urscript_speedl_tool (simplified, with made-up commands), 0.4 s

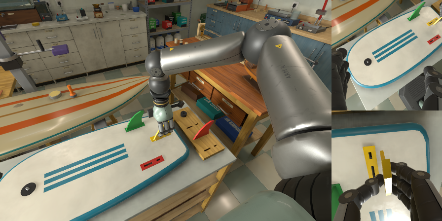R -10 541 444, 5 100 -9, 44 -10 -89, 1, tips 0 -11 144, 23 6 147, 0 7 146, -23 7 146. L -395 283 140, 6 78 63, 98 5 -17, 126, tips 0 76 145, 23 -74 147, 0 -74 147, -23 -74 147. Base. Head -27 43. Camera 653, 0 69 72, 100 0 0

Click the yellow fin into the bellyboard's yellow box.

right: speedl(in_tool([0.000, -0.004, 0.001, 0.00, 0.00, 0.00]), a=5)
right: rq_move(255)
right: set_thumb([0.000, 0.000, 0.000])
right: set_index([0.000, 0.000, 0.000])
right: set_middle([0.000, 0.000, 0.000])
right: set_ring([0.000, 0.000, 0.000])
left: speedl(in_tool([0.001, 0.000, 0.001, 0.00, 0.00, 0.00]), a=5)
left: rq_move(0)
left: set_thumb([0.000, 0.000, 0.000])
left: set_index([0.000, 0.000, 0.000])
left: set_middle([0.000, 0.000, 0.000])
left: set_ring([0.000, 0.000, 0.000])
set_base([0.000, 0.000, 0.000])
set_head([0.00, 0.00])
